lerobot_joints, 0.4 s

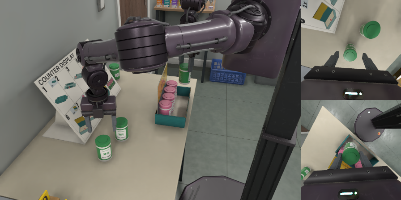R joints 108 30 -113 131 -69 3 128, 322 -91 185, 0 0 -100, -86 50 0, 53. L joints 106 65 -126 100 -67 2 -114, 450 372 125, 0 0 -100, -84 -54 0, 74. Torso joints 842. Base. Camera -20 898 712, 39 -73 -57, -89 -46 0
{"right_j1.pos": 108.2, "right_j2.pos": 30.5, "right_j3.pos": -113.1, "right_j4.pos": 131.3, "right_j5.pos": -69.5, "right_j6.pos": 2.8, "right_j7.pos": 128.4, "right_grip.pos": 48, "left_j1.pos": 105.6, "left_j2.pos": 65.2, "left_j3.pos": -126.0, "left_j4.pos": 99.9, "left_j5.pos": -67.2, "left_j6.pos": 2.4, "left_j7.pos": -114.5, "left_grip.pos": 67, "t1.pos": 841.5, "forward.pos": 0.0, "left.pos": 0.0, "turn_left.pos": 0.0}

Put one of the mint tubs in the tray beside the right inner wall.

{"right_j1.pos": 104.4, "right_j2.pos": 29.6, "right_j3.pos": -116.1, "right_j4.pos": 129.0, "right_j5.pos": -67.4, "right_j6.pos": -2.0, "right_j7.pos": 126.3, "right_grip.pos": 43, "left_j1.pos": 103.4, "left_j2.pos": 67.6, "left_j3.pos": -125.6, "left_j4.pos": 99.2, "left_j5.pos": -66.0, "left_j6.pos": 1.2, "left_j7.pos": -118.3, "left_grip.pos": 67, "t1.pos": 837.0, "forward.pos": 0.0, "left.pos": -0.1, "turn_left.pos": 0.0}
